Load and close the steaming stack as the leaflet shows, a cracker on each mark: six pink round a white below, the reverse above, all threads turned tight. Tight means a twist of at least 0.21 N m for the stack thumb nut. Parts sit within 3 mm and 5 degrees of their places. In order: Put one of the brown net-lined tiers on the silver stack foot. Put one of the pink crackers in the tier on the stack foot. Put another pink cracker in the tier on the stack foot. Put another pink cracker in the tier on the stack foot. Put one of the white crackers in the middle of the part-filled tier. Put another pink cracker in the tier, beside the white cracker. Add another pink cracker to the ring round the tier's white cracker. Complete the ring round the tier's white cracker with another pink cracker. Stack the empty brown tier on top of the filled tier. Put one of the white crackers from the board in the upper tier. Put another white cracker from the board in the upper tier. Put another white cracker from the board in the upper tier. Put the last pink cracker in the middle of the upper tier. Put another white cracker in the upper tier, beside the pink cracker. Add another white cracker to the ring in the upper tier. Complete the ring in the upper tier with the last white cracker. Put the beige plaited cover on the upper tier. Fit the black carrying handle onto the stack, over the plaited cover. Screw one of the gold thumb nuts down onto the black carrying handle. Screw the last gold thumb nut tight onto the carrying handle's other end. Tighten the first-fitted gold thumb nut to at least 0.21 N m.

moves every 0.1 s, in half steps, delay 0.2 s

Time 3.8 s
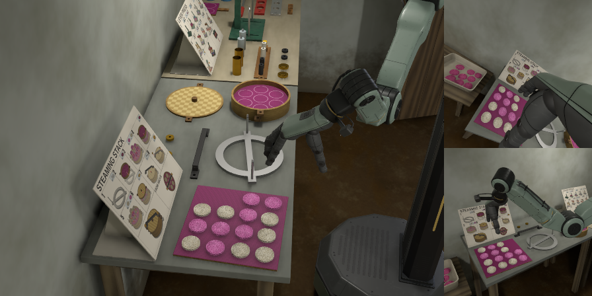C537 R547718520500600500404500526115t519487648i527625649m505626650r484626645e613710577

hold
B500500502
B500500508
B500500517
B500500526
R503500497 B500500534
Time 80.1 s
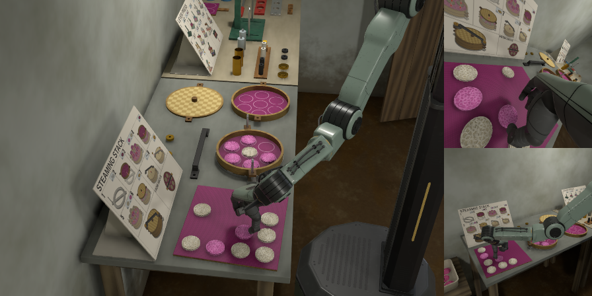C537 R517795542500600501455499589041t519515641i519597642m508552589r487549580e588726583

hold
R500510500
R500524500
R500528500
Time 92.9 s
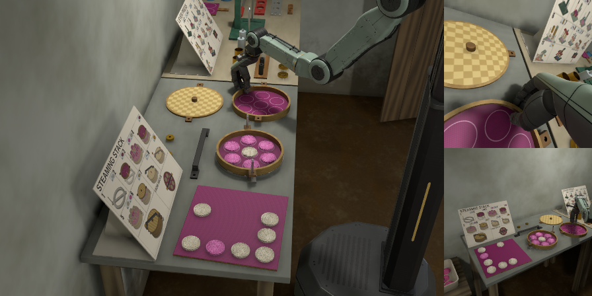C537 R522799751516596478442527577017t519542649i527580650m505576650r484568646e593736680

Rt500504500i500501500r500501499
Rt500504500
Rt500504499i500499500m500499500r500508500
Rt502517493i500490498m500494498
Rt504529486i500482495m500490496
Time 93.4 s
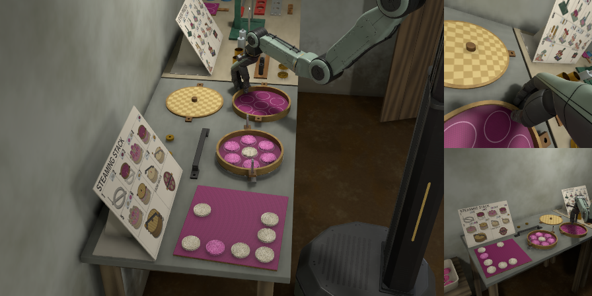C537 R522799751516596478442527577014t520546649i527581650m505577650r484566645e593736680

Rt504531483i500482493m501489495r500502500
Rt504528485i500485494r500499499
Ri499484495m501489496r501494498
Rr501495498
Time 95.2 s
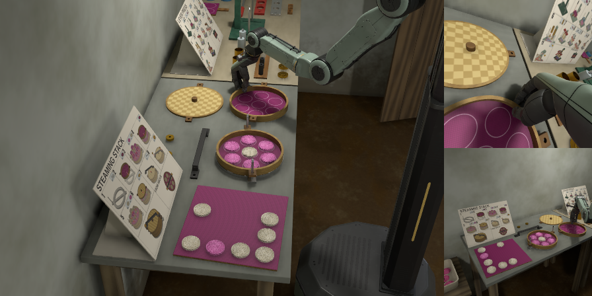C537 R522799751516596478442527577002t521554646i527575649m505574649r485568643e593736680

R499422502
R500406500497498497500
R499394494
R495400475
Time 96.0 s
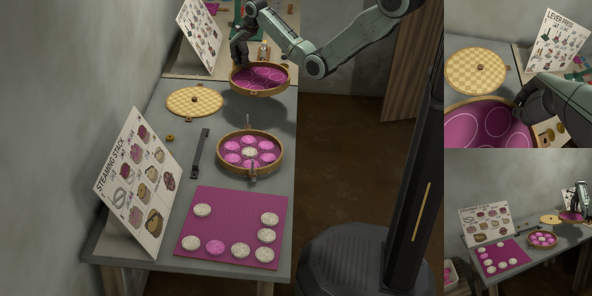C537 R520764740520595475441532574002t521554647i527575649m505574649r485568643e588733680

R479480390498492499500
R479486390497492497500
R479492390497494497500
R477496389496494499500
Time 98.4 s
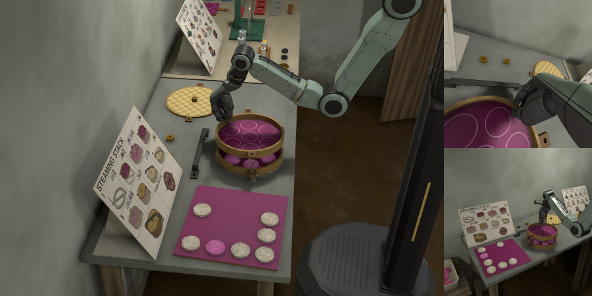C537 R504778660521595478426530560002t521554647i527575649m505574649r485568643e595747644

R501510498
R501508498498498499500
R501504498
R500502500
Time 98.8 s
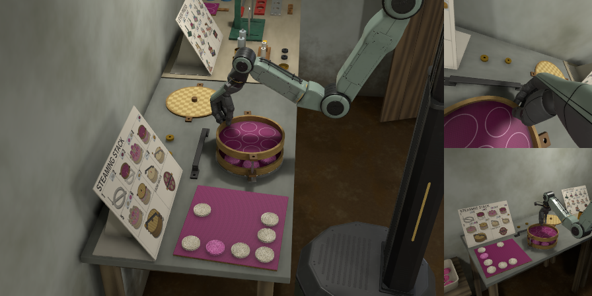C537 R504780659522595479425530559002t521554647i527575649m505574649r485568643e596748644

R499502502500502500500
R497502503500504500500t500526486i499482493
hold
R499500502
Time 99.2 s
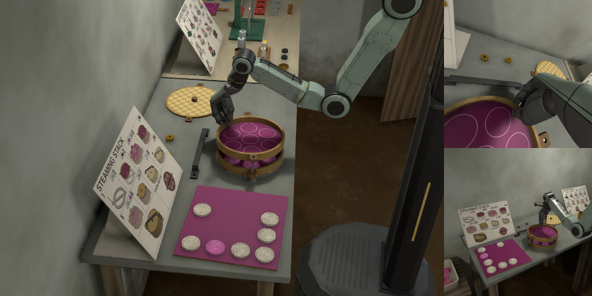C537 R504781660521595478426530560002t520554647i527575649m505574649r485568643e597748644

R500502500
R501502498501498498500
hold
R501500498
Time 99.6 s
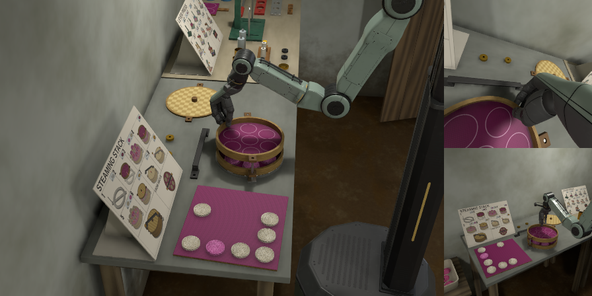C537 R504782660521595479426530560002t520553646i526575648m505574649r485568643e597748644

R501500498500500500500
R500498500
hold
R497502500500500497500
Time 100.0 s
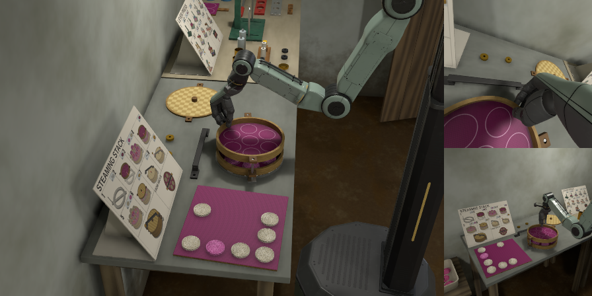C537 R504782659521596480425529560002t520553646i526575648m505574649r485568643e597748643

R496506499
R500504497501500498500
R503502497
hold
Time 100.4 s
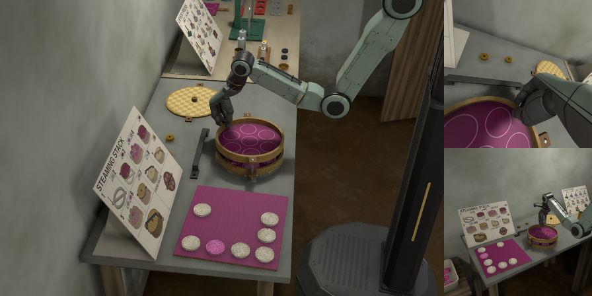C537 R503783659522596481426529560002t520553646i526575648m505574649r485568643e596748643

R503500503498500499500
hold
R500502503
R499504502
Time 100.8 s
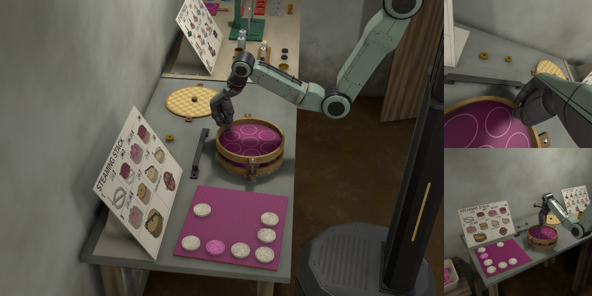C537 R504783659522596480426530560002t520553646i526575648m505574649r485568643e597748643

R498506499
hold
hold
hold
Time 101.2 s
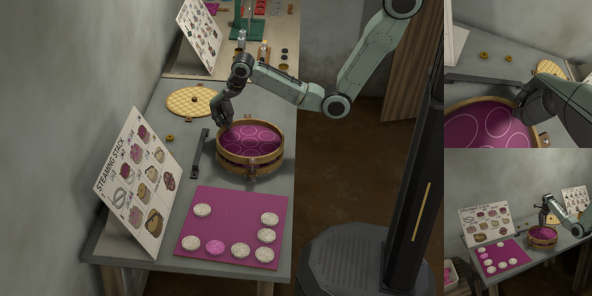C537 R504784659522595480426530560002t520553646i526575648m505574649r485568643e597748643

R500512500
R500526500
R500526500
R500518500t500520491i500487496m501491497
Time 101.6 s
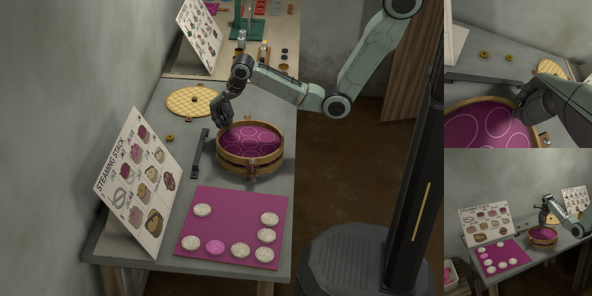C537 R504787659523595480426530560002t520553646i526575648m505574649r485568643e598748643

Rt500507498i500496499m500497499
Rt500499500i500501500m500501500
R501500498r500501500
Rt500500499i500501500m500501500r500502500
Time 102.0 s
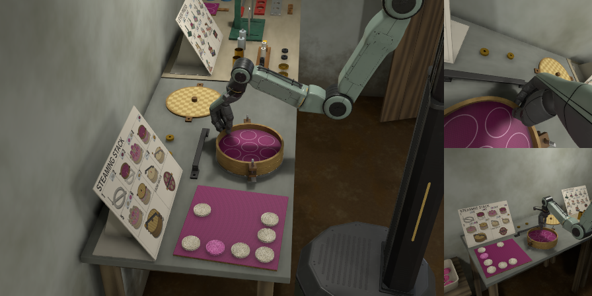C537 R504789659522595480426530560004t520552647i526575648m505574649r485568643e598748643

Rt500500499i500501500m500501500r500502500
Rt500498500i500503500m500503500r500504500
Rt500489501i500508501m500508500r500508501
Rt500481501i500512501m500510500r499511502
Rt500483502i501509501m500506501r499509502
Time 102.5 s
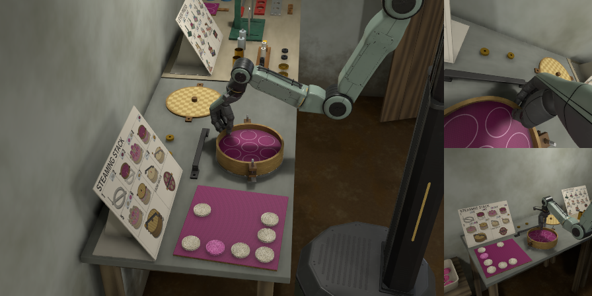C537 R504789659523595480426530560010t520550647i526579649m505578649r485572643e598748643

hold
R499500502i501500500m500499500r500502500
Rt500498500i500498500m500498500r500501500
Rm500498500r500501500
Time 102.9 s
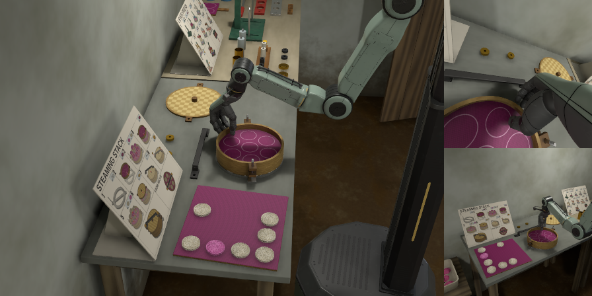C537 R504789659523595480426530560037t520532649i527589650m505585650r484582645e598748643

Ri500497500
Ri500497500
Ri500497500
R500490500i500497500
R500472500
R500462500
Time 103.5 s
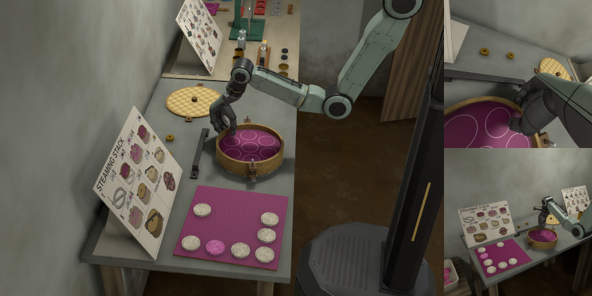C537 R504789659523595480426530560035t519530649i527584650m505583650r484583645e598748643

R500462500
R500470500
hold
hold
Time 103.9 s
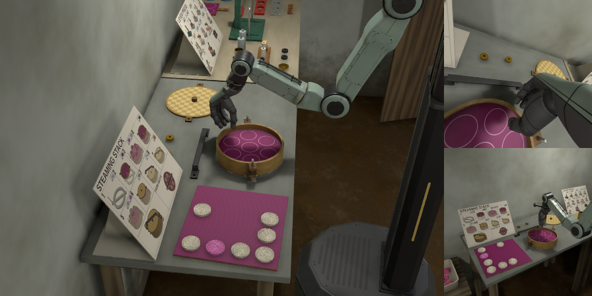C537 R504781659522595480426530560034t519530649i527583650m505583650r484583645e596747643

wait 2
Rt500499500i500502501m500499500
Rt500490502i499513503m501491496r500494497
Rt500475502i496525502m502474474r501475482
Rt500466500i494535498m502474456r502468461
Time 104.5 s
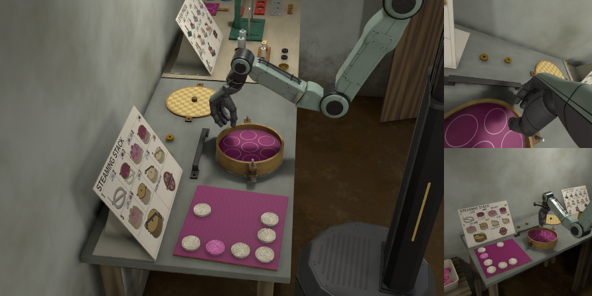C537 R504781659523595480426530560035t519529649i527584650m505582650r484583645e595747643

Rt501470497i498524497m499483450r503474446
Rt500481497i498519496m499494471r502490460
Ri496507498m501499487r500501480
Rm501499495r500501491
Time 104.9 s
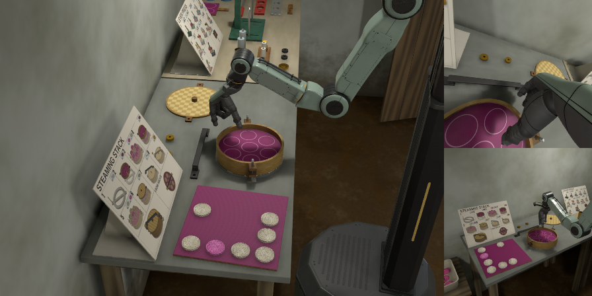C537 R504781659523595480426530560075t520493649i523620650m507553598r486547595e595747643

hold
R497500487502502501500t500503501i499492502
R494502467503502503500t500506501i500489501r500500499
R488506441505504504500t500509501i500489501
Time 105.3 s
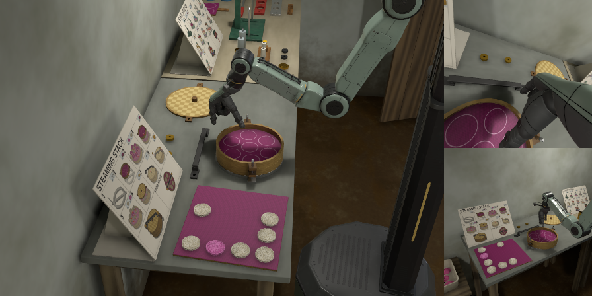C537 R504781659522595480426530560082t519487648i519625648m508552590r487548580e595747643

R483508419505506507500t500510500i500491500
R482508405505506507500t500510500i500491500
R480510401505506507500t500510500i500490500
R480510401506506508500t500510500i500490494
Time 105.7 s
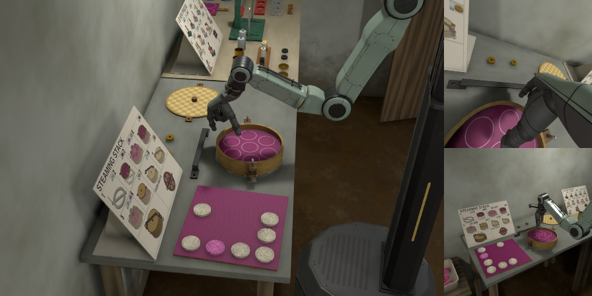C537 R501782647519597482427526563065t519497649i519611650m508552590r487548580e596748639

R482510402506506508500t500510496i500495497
R482508402505506507500t500508493i500497495
R480508401505506507500t501508500i501491498m500500498r500500499
R480510401506506505500t500497503i500500498m500501500r500501500
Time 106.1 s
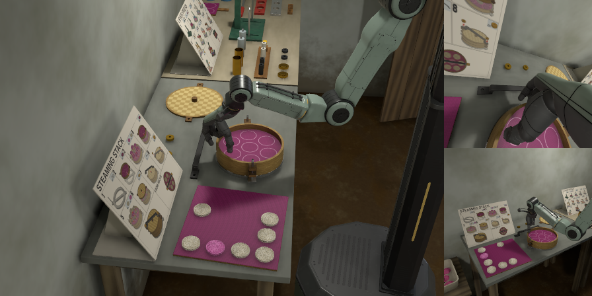C537 R496784623513598487429518568044t520512647i519599646m508552590r487548580e594746628

R480510401506506505500t500499499i500502498r500501500
R480508404505506507500t500505497i500500503m501500500
R482508402506506508500t501518496i502487501m500500496r500500497
R480508401506506508500t500499498i500501498m500499500r500499500
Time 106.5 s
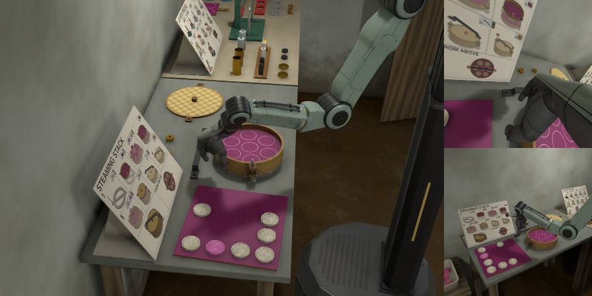C537 R491786602508599492432511572042t520514646i520597643m508553590r487549580e588742618

R480508401505506507500t500498499i500501499
R481512407506506505500t500503498i500497499m500500499r500500498
R484514415506504505500t499496498i499503499m500500501r500500501
R487518427503504505500r500500501
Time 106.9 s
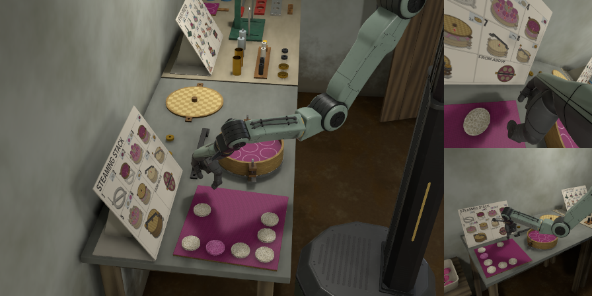C537 R486789580503600497435504576035t520519643i520594644m508552589r487548579e580733604

R493528455i499507499m500500502
R495532481
R498520496500500500500
hold
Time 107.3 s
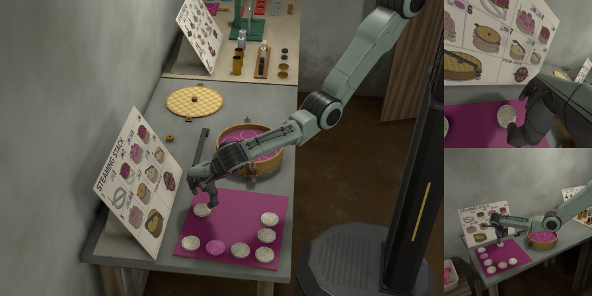C537 R484793567500600500437500578039t519516641i519596643m508552590r487548580e576726596

hold
hold
R500512500
R500524500
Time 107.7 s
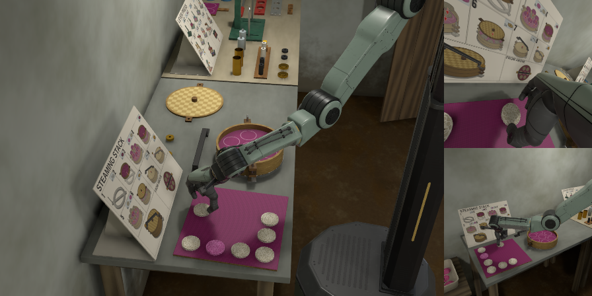C537 R484795567500600500437500578040t519515641i519597643m508552590r487548580e575725596

R500528500
R502526501t500502496i500498497
R502520501t502505491i502495492
R500514500t502505491i502496492
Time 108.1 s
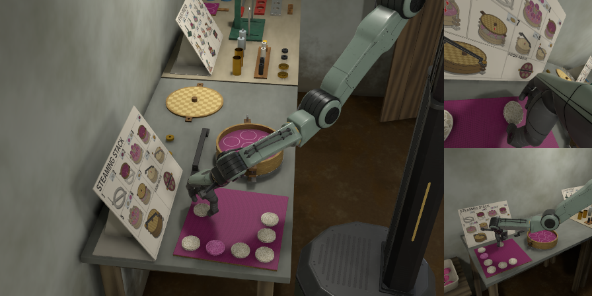C537 R483800567500600500437500578040t519516641i519597642m508552590r487548580e574724595

R500514500t502505492i502496492
R498512499t501504495i501496495
R500508500t500501502i500498501m500500499
Rt499502503i500496503m500500497r500500497
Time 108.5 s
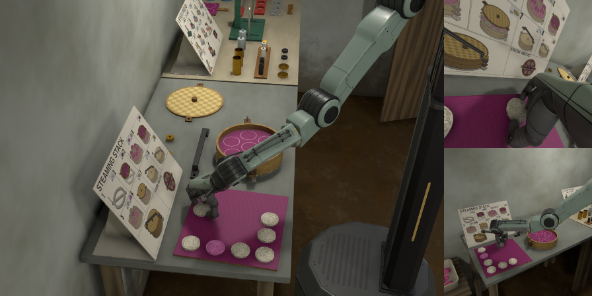C537 R484803567500600500437500578032t521521631i521592633m508552590r487548580e573723594

Rt499505502i500494502m500499496r500500496
Rm500500496
Rt501506498i501494498m500500496r500500497
Rm500500496r500500497
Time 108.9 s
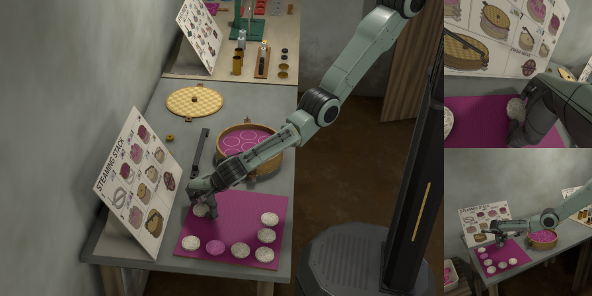C537 R483803567500600500437500578031t521521633i521591634m508552587r487548577e573723594

R503504503
R503482505t500506499m500500496r500501497
R504460511
R510454532500502500500m500500496r500501497
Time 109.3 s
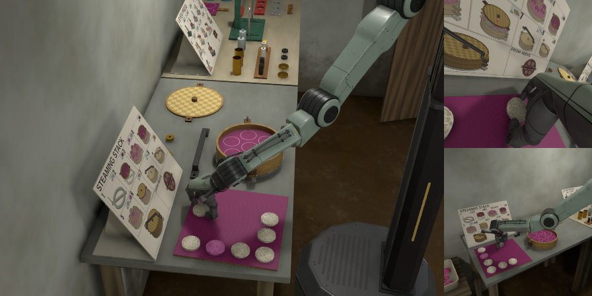C537 R483804567500600500437500578030t521522632i521591633m508552582r487548573e573723594

R521466553500504500500
R527474566500504500500m500501498r500501497
R531474577500504500500
R533476589501504498500m500502499r500501498
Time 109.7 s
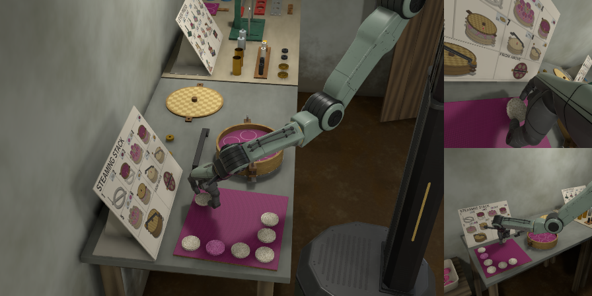C537 R487795575500600500439500579031t521522632i521591633m508552577r487550570e581734603

R538476596501506498500
R538474598501506498500
R537474600501506498500
R537474600503506500500
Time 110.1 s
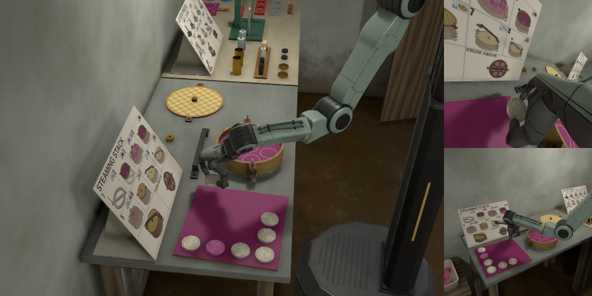C537 R493790591500600499441500581031t521522632i521591633m508554576r487551567e589741612

R538476598503506500500
R537478597501506498500
R537494594501506498500
R534514585501506498500
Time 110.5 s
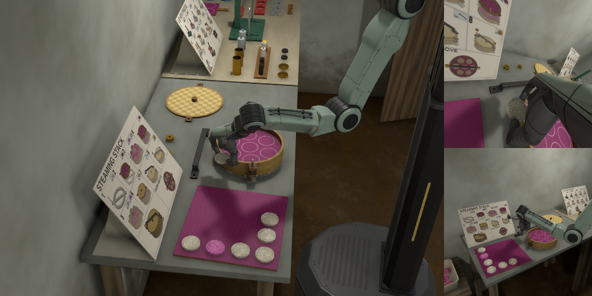C537 R501784613499600500444500583032t521522632i521591633m508554576r487551567e599748623

R523532555
R509540523
R501528506
hold
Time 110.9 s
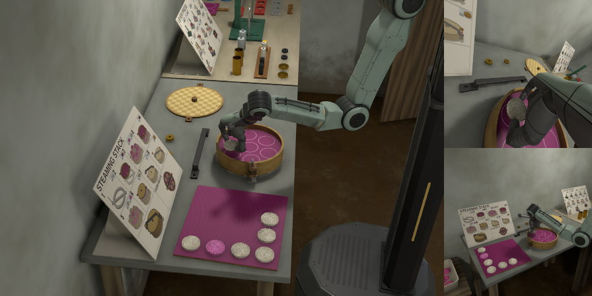C537 R508786630500600499447501585032t521522632i521591633m508554576r487551567e608751630

R500500500
hold
R502502501
R501512498
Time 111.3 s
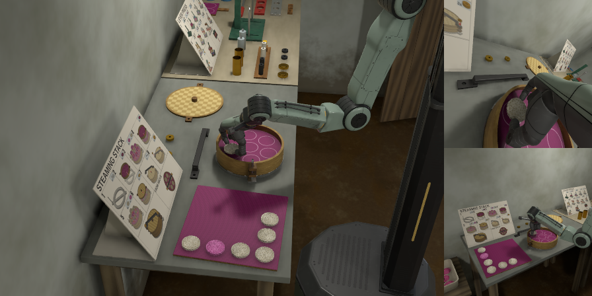C537 R508790631500600500447500585032t521522632i521591633m508554576r487551567e609751631

R501520498
R500520500
R500514500t501505499i500496499r500501500
Rt500502500i500499500
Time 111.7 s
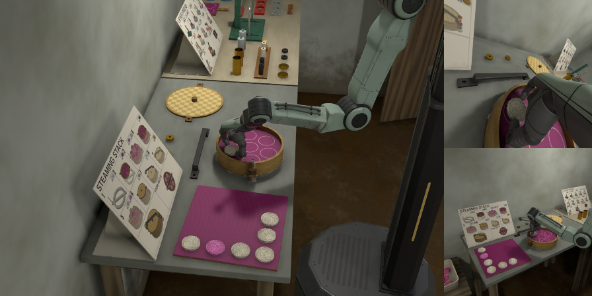C537 R509793631501600500447500585032t521522632i521591633m508554576r487551567e609752631

R500498500t500500501i500500501r500499500
R500494500t499499502i500500502r500499500
R500492500t498499502i500500502
R500494500t497499503i500501503
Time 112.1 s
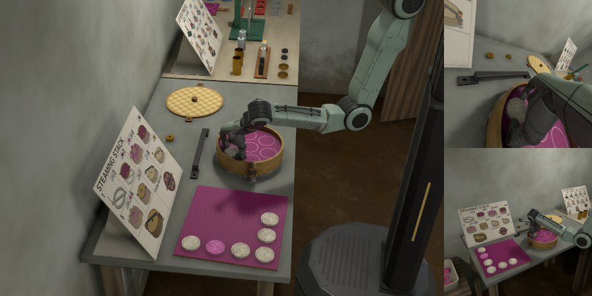C537 R509794631500600500447500585033t521521632i521592633m508554576r487551567e610752631

Rt499499503i499502504
Rt501499502m500499505r500499504
Rt501498501m500500507r500499506
R500496500t500498502i499502501m500499507r500499506
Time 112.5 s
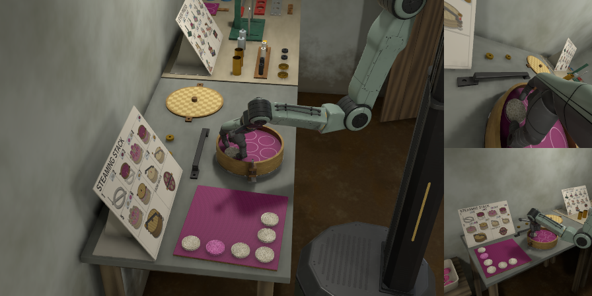C537 R509793631500600500447500585035t518520636i521593637m508554576r487551567e609752631

R503476497t500498504i499504505m500499504r500499504
R504452488m500499503r500499503
R514442460500498500500t500499502i500501502m500500504r500499504
R527444429500494500500t500498501m500500504r500500504
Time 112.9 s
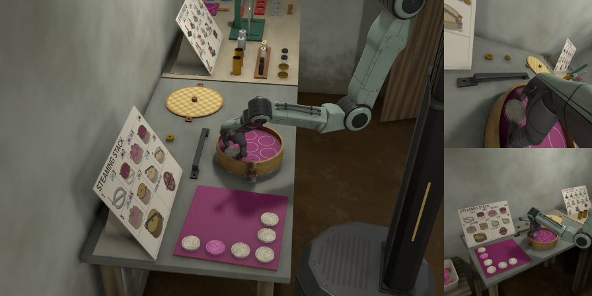C537 R509789630500600500447500585039t519517640i519597642m508553584r487549575e609751630

R535452413500492500500
R537462407501492498500m500500502r500500502
R537474404500494497500
R537484401498494499500
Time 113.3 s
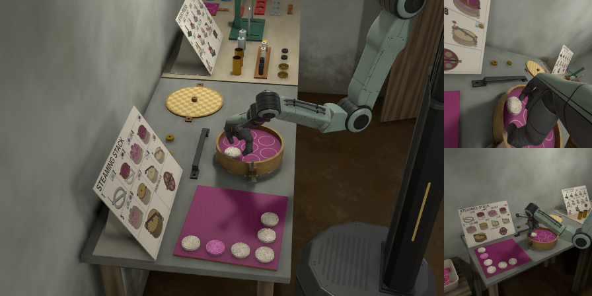C537 R514778617499600500444499583040t520515641i520597643m508552588r487548579e609751627

R538496399498492499500
R540508401498492499500
R538520399498492499500
R538532402500492497500
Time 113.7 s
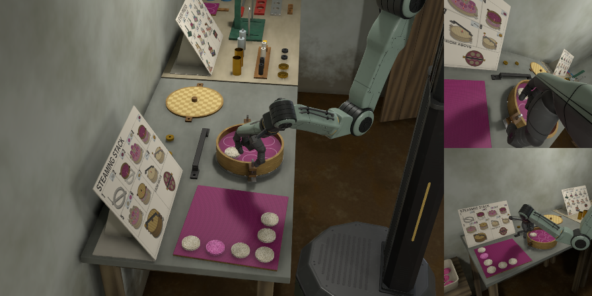C537 R523775593499600500440499580041t519515641i520597643m508552590r487548580e609750619

R537542407500492497500
R535550410498492499500
R532556413497494500500
R529558423497494500500
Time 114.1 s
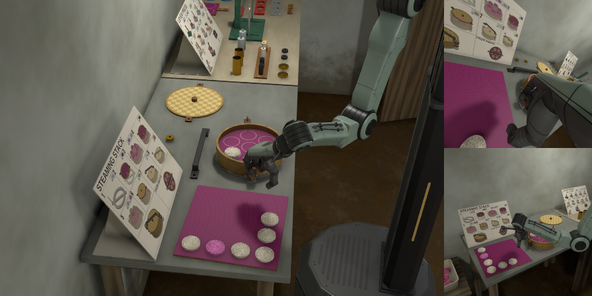C537 R530781575500600501436499577041t519515641i520597643m508552590r487548580e610749613

R523550444
R515540463498496499500
R507524485
R503508497
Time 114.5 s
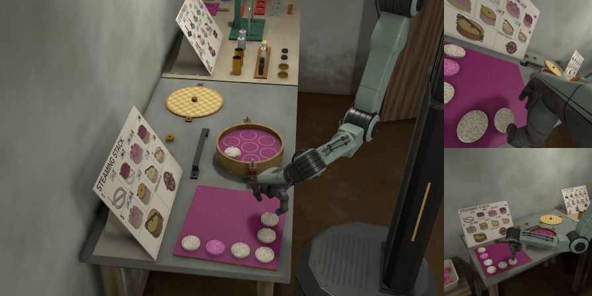C537 R537793557499600501433499574041t519515641i520597643m508552590r487548580e611747606

hold
hold
R500512500
R500524500
